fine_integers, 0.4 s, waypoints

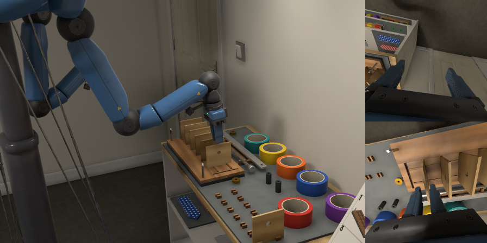R 513 -332 145, 10 -3 -99, 23 97 0, 20. L 376 248 178, 33 -8 -94, 23 97 0, 94. Base. Camera -375 -1544 814, 48 79 -37, 84 -54 -7
51275,-33152,14536,3525,30194,-241,2021,37602,24840,17778,3236,27748,-580,9400,0,0,0

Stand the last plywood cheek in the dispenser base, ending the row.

51288,-33158,17359,3523,30191,-242,2022,37623,24836,20567,3237,27748,-580,9400,0,0,0
